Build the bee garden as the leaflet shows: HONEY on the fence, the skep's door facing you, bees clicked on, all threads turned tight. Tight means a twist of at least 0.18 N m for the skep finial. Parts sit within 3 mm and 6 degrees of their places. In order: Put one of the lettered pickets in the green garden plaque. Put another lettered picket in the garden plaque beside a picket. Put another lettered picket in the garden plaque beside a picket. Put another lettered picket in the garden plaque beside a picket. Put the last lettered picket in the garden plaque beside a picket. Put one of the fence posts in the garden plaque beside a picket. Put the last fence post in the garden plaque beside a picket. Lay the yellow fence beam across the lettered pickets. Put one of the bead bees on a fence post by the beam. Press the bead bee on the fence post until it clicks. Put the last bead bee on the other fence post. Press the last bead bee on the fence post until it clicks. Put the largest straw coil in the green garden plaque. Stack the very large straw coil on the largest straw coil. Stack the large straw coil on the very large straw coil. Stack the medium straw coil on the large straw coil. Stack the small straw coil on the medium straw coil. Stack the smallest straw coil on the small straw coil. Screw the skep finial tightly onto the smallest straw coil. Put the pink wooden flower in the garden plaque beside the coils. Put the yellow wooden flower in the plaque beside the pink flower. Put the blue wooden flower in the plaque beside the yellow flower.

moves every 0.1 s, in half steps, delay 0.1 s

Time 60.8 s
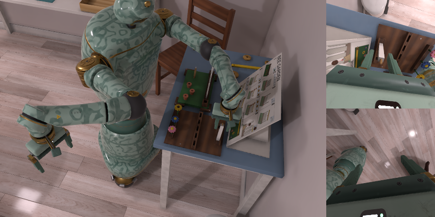C549 R413704369501600500440500420110e478665397 L568735425500600501404500526039e556683495

L499522502500500500484
L499510502
L500504500500502500477
L500500500
hold
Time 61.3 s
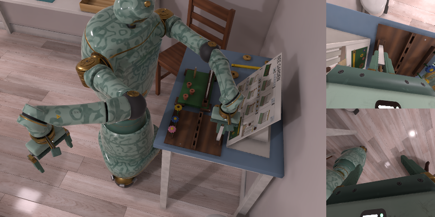C549 R413704369501600500440500420110e478665397 L568740425500600501404499527013e556686496

hold
L499498502
L499486502
L499470502
L497450510
L496440523
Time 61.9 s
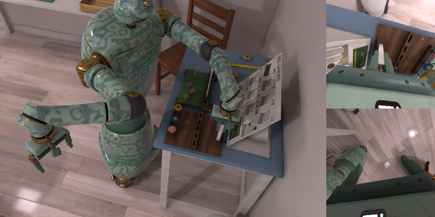C549 R413704369501600500440500420110e478665397 L567735425500600501404500527013e556685496

L489444551
L484454581
L482468605502498501500
L479478614
L478482616
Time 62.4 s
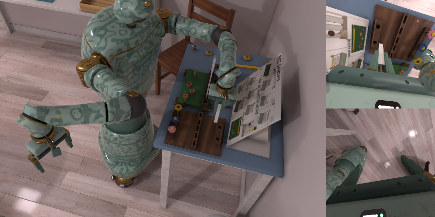C549 R413704369501600500440500420110e478665397 L564723445501600500404501526013e570677513

L477484613
L479490610
L481498599
L485520574
L491538548
